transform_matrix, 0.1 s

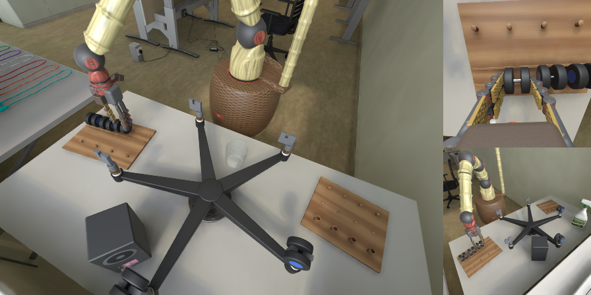R 634 -163 75, 0 0 -100, 45 -89 0, 49. Base. Camera 790 539 679, -48 -41 -78, -70 71 6
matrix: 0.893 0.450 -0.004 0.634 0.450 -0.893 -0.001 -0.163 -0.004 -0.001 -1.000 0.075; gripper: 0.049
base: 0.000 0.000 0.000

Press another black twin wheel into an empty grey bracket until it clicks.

matrix: 0.881 0.473 -0.002 0.630 0.473 -0.881 0.002 -0.159 -0.001 -0.003 -1.000 0.094; gripper: 0.040
